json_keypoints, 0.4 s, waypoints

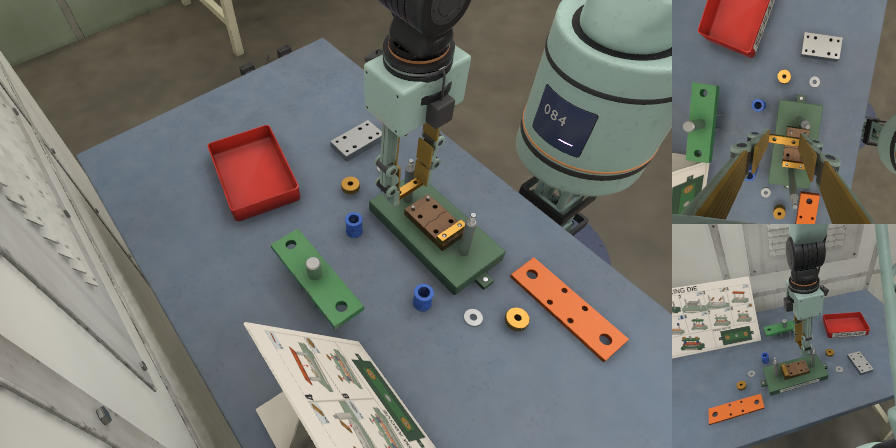R 537 -22 142, 0 0 -100, -100 0 0, 57. Base. Camera 929 376 790, -31 -50 -81, -81 59 -6
{"arm": {"points": [537.2, -21.6, 262.4, 575.3, -21.8, 142.3, 498.2, -21.4, 142.5]}, "base": [0.0, 0.0, 0.000]}

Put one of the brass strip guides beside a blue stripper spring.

{"arm": {"points": [614.6, -17.0, 222.4, 647.5, -16.7, 102.4, 581.8, -16.7, 102.4]}, "base": [-0.2, -0.6, 0.000]}
